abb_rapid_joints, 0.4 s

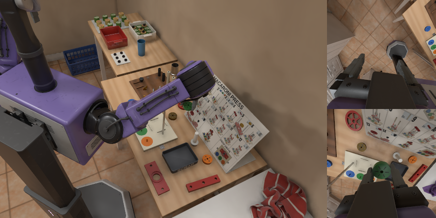R joints 145 42 11 104 -37 -62 46, 489 -355 997, 1 0 -100, -13 -99 0, 49. L joints 165 -15 -51 99 52 -100 -21, 375 451 1281, 0 0 -100, 0 -100 0, 94. Torso joints 814. Base. Camera -288 -566 1825, 62 27 -74, 45 -89 5
T_ROB_R: MoveAbsJ [144.8,41.7,10.7,104.2,-37.1,-61.7,46.2], vmax, fine, tool0;
T_ROB_R: g_MoveTo 49.4;
T_ROB_L: MoveAbsJ [165.3,-15.1,-51.1,99.5,51.9,-100.3,-21.2], vmax, fine, tool0;
T_ROB_L: g_MoveTo 94.0;
Set_torso [814.4];
Set_base [0.0,0.0,0.0];

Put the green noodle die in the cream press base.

T_ROB_R: MoveAbsJ [165.6,38.4,7.8,123.1,-31.1,-66.5,56.7], vmax, fine, tool0;
T_ROB_R: g_MoveTo 39.4;
